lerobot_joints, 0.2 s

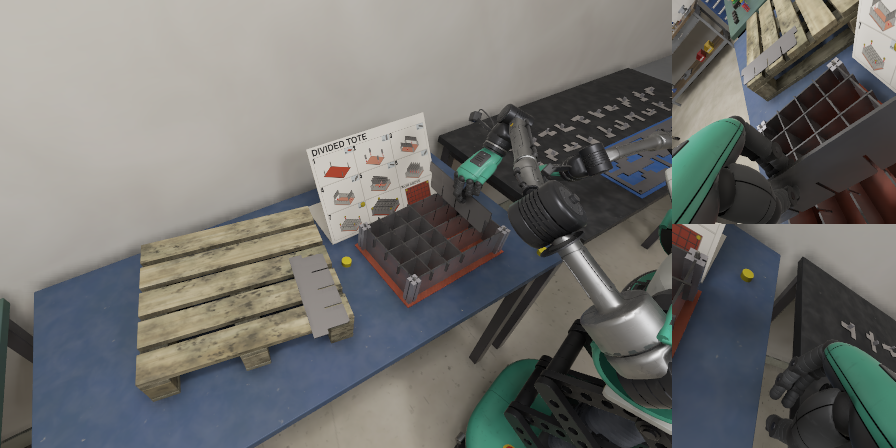R joints 123 70 -100 138 -112 97 -82, 436 -231 142, -5 2 -100, 84 -53 -5, 13, tips 15 33 125, 24 61 125, 6 61 126, -10 40 66, -22 39 60. L joints 129 -6 -109 58 99 -115 129, 554 -5 212, -7 2 -100, -22 -97 0, 0, tips 16 -39 124, 24 -51 126, 7 -53 125, -10 -43 56, -22 -42 51. Torso joints 164. Base. Camera 267 737 858, 50 -48 -72, -69 -72 -1
{"right_j1.pos": 123.2, "right_j2.pos": 69.7, "right_j3.pos": -99.9, "right_j4.pos": 138.1, "right_j5.pos": -112.5, "right_j6.pos": 96.7, "right_j7.pos": -82.3, "right_grip.pos": 14, "right_thumb_x.pos": 15.1, "right_thumb_y.pos": 32.8, "right_thumb_z.pos": 124.7, "right_index_x.pos": 23.9, "right_index_y.pos": 61.1, "right_index_z.pos": 125.2, "right_middle_x.pos": 6.3, "right_middle_y.pos": 60.9, "right_middle_z.pos": 125.6, "right_ring_x.pos": -10.0, "right_ring_y.pos": 40.2, "right_ring_z.pos": 66.3, "right_little_x.pos": -21.6, "right_little_y.pos": 39.4, "right_little_z.pos": 60.0, "left_j1.pos": 129.3, "left_j2.pos": -6.5, "left_j3.pos": -109.3, "left_j4.pos": 57.5, "left_j5.pos": 98.9, "left_j6.pos": -115.3, "left_j7.pos": 129.2, "left_grip.pos": 0, "left_thumb_x.pos": 15.5, "left_thumb_y.pos": -38.8, "left_thumb_z.pos": 123.5, "left_index_x.pos": 24.2, "left_index_y.pos": -50.9, "left_index_z.pos": 125.5, "left_middle_x.pos": 6.7, "left_middle_y.pos": -52.6, "left_middle_z.pos": 125.3, "left_ring_x.pos": -10.0, "left_ring_y.pos": -43.3, "left_ring_z.pos": 55.7, "left_little_x.pos": -21.8, "left_little_y.pos": -42.0, "left_little_z.pos": 50.6, "t1.pos": 163.8, "forward.pos": 0.0, "left.pos": 0.0, "turn_left.pos": 0.0}

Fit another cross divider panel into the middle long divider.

{"right_j1.pos": 123.3, "right_j2.pos": 69.8, "right_j3.pos": -99.9, "right_j4.pos": 138.1, "right_j5.pos": -112.4, "right_j6.pos": 96.7, "right_j7.pos": -82.4, "right_grip.pos": 13, "right_thumb_x.pos": 15.1, "right_thumb_y.pos": 32.7, "right_thumb_z.pos": 124.7, "right_index_x.pos": 23.9, "right_index_y.pos": 60.9, "right_index_z.pos": 125.5, "right_middle_x.pos": 6.3, "right_middle_y.pos": 61.4, "right_middle_z.pos": 125.4, "right_ring_x.pos": -10.0, "right_ring_y.pos": 40.3, "right_ring_z.pos": 66.6, "right_little_x.pos": -21.4, "right_little_y.pos": 39.4, "right_little_z.pos": 60.1, "left_j1.pos": 127.6, "left_j2.pos": -10.3, "left_j3.pos": -113.6, "left_j4.pos": 54.9, "left_j5.pos": 99.2, "left_j6.pos": -115.7, "left_j7.pos": 131.4, "left_grip.pos": 0, "left_thumb_x.pos": 17.4, "left_thumb_y.pos": -54.6, "left_thumb_z.pos": 117.9, "left_index_x.pos": 21.1, "left_index_y.pos": -40.7, "left_index_z.pos": 121.3, "left_middle_x.pos": 6.0, "left_middle_y.pos": -47.0, "left_middle_z.pos": 122.7, "left_ring_x.pos": -10.1, "left_ring_y.pos": -43.5, "left_ring_z.pos": 55.6, "left_little_x.pos": -21.4, "left_little_y.pos": -42.0, "left_little_z.pos": 50.5, "t1.pos": 163.6, "forward.pos": 0.0, "left.pos": 0.1, "turn_left.pos": 0.0}
